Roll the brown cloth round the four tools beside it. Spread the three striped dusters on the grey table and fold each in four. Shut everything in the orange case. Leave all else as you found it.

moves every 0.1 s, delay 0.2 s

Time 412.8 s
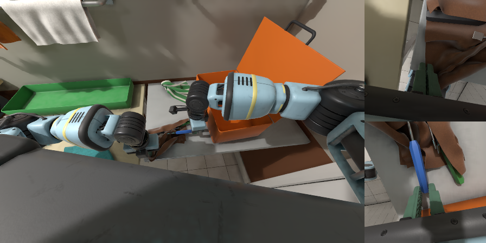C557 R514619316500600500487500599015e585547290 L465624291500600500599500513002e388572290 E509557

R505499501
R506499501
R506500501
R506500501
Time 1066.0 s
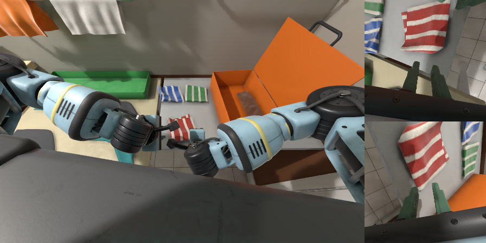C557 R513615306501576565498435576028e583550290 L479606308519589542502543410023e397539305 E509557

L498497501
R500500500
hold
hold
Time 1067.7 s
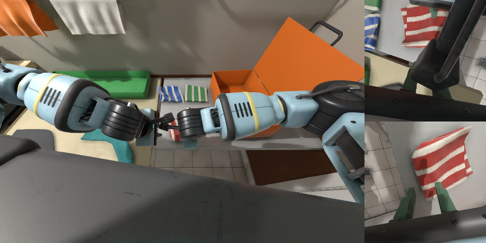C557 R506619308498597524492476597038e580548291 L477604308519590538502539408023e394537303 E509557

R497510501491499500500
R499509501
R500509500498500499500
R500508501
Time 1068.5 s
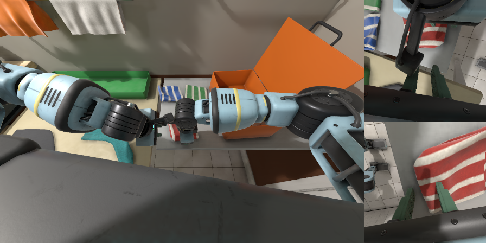C557 R504626309500600508490492599041e577552292 L477604308519590538502539408023e394537303 E509557

hold
hold
hold
hold
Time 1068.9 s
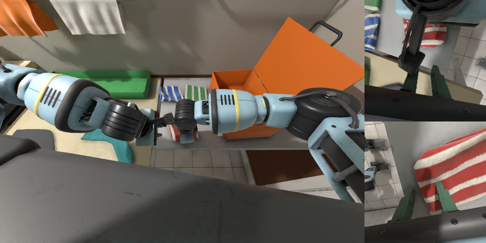C557 R504627309500600507490493599041e577552292 L477604308519590538502539408023e394537303 E509557

R500502500
hold
R500502500
R500502501500500500491
hold
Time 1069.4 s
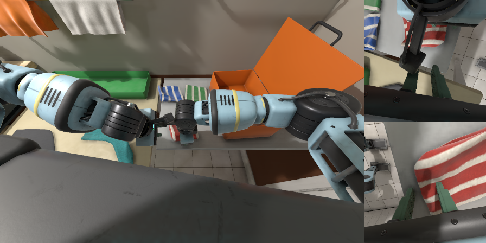C557 R504627309500600507490493599041e577553291 L477604308519590538502539408023e394537303 E509557

hold
hold
R501501499500500500492
hold
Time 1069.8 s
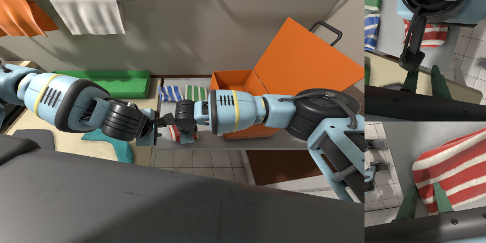C557 R504628309499600507490493599032e577553291 L477604308519590538502539408023e394537303 E509557

R500502500
R500502500
R500502499500500500490
R500502499500500500490
hold
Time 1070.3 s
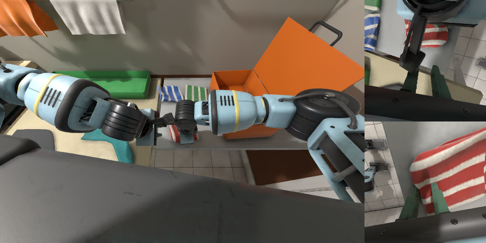C557 R504628309499600508490492599018e577553291 L477604308519590538502539408023e394537303 E509557

hold
R500502500499500500493
hold
hold
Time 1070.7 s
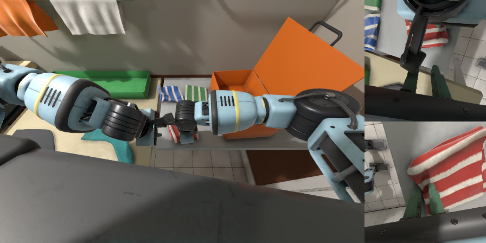C557 R504628309499600508490492599007e577553291 L477604308519590538502539408023e394537303 E509557

hold
hold
hold
hold
hold
hold
hold
hold
R501502500
hold
hold
hold
R500503500
R500502500
hold
hold
hold
hold
hold
hold
hold
R500503500
hold
R500502500
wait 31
R500500500
hold
hold
R500501500500500500495
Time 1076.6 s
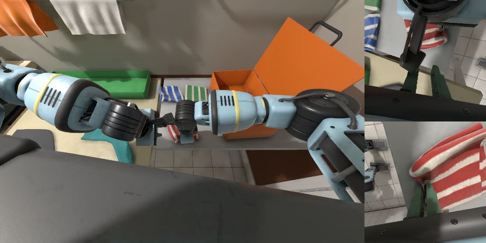C557 R504627309499600507490493599006e577553291 L477604308519590538502539408023e394537303 E509557

R500501500500500500497
R500501500500500500505
R500500500500500500495
hold
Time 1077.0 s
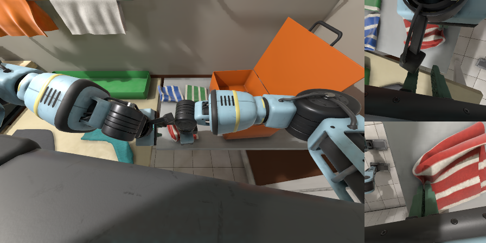C557 R504628309499600507490493599005e577553291 L477604308519590538502539408023e394537303 E509557

hold
hold
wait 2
R500501499502500500500
R500501497505500500500
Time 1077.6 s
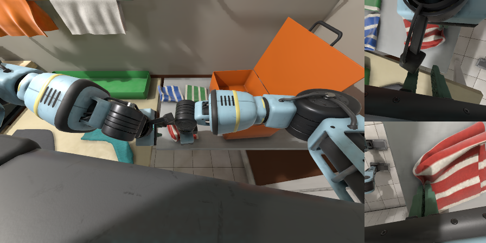C557 R504627309499600507490493599003e577553291 L477604308519590538502539408023e394537303 E509557

R500500495508501501500
R501500493511501501500
R501499492514502501500
R500498491515502501500
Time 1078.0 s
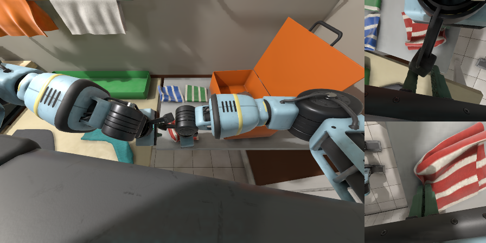C557 R504628307498598519491481598003e578553291 L477604308519590538502539408023e394537303 E509557

R500499490515501501500
R500499490515501501500
R500499490515501501500
R500499489515501500500
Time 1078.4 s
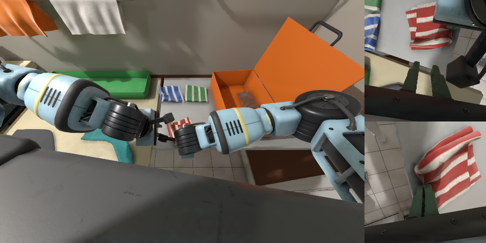C557 R504627303497592540493460592002e578554291 L477604308519590538502539408023e394537303 E509557

R499499489515501500500
R499498490515502501500
R500499491515502501500
R500500491514501501500e485508500
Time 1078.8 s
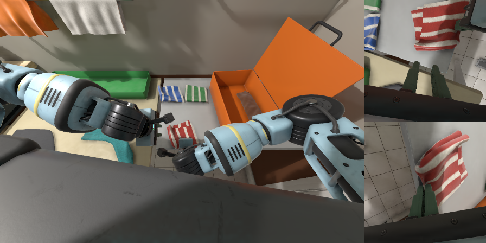C557 R504627298497581559496441581002e574558291 L477604308519590538502539408023e394537303 E509557

R500500491514501501500
R500499491515501500500
R500499491514501500500
R500499493513501501500
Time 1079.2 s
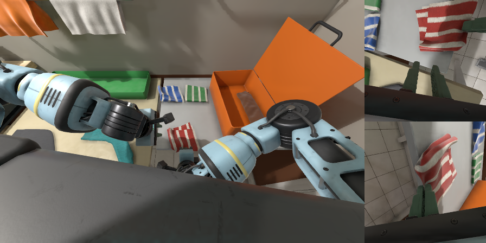C557 R504626294498566575497425566002e567563290 L477604308519590538502539408023e394537303 E509557

R500500495510501500500
R500500496506501500500
hold
R500500499501500500500
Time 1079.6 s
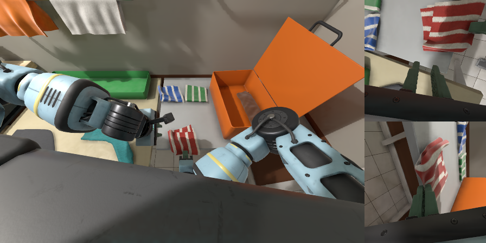C557 R504626292498555584499416555002e562567289 L477604308519590538502539408023e394537303 E509557

hold
hold
R500501500500500500510
R500502500500500500523
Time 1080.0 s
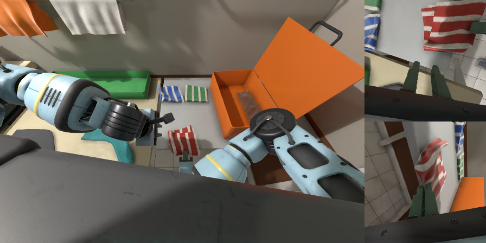C557 R504626292498554584499416554002e561568289 L477604308519590538502539408023e394537303 E509557

R500502500
R500502501499500500518
R500502501
R500502500500500500511
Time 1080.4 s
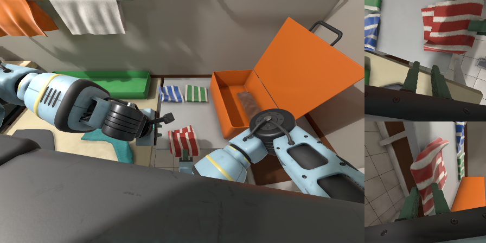C557 R504627292498554584499416554039e561568288 L477604308519590538502539408023e394537303 E509557

R500502500
hold
R500501500
hold
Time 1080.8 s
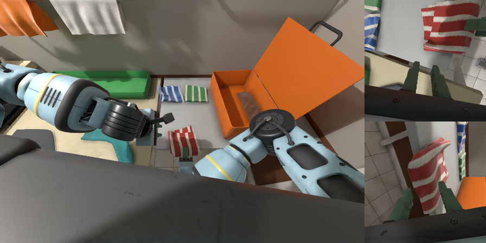C557 R504628292498554584499416554050e561568288 L477604308519590538502539408023e394537303 E509557

hold
hold
R500500502500500500503
R500501504500500500506
R500502506
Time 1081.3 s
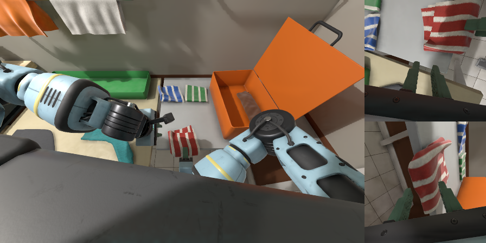C557 R504628292498554584499416554053e561568288 L477604308519590538502539408023e394537303 E509557

R499503507
R499502508
R500501508500500499493
R500500505
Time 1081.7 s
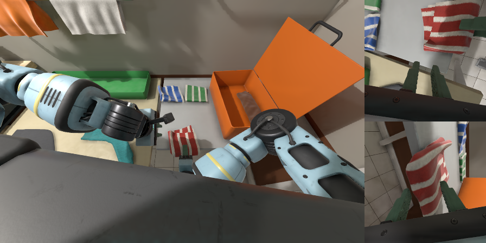C557 R504629295498554584499416554056e562568289 L477604308519590538502539408023e394537303 E509557

R500499503500500500490
R500498501
R500497500500500500491
R500497500e498496501
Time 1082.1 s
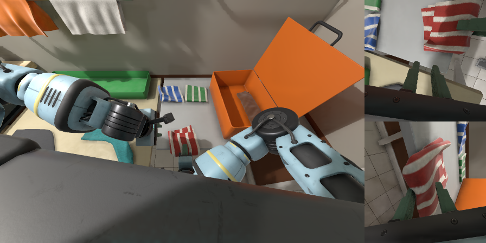C557 R504629297498554584498416554039e563567289 L477604308519590538502539408023e394537303 E509557

R500497500500500500491e498496501
R500498500e499498501
R500498500500500500493
R500497500
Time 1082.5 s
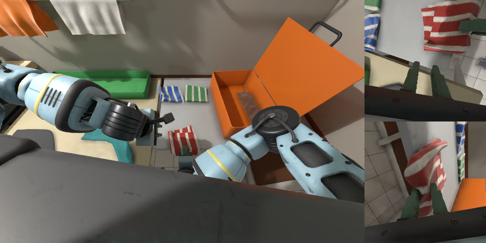C557 R504628297499554584498416554021e562566289 L477604308519590538502539408023e394537303 E509557

hold
hold
hold
R500500500500500500493
R500500500500500500493
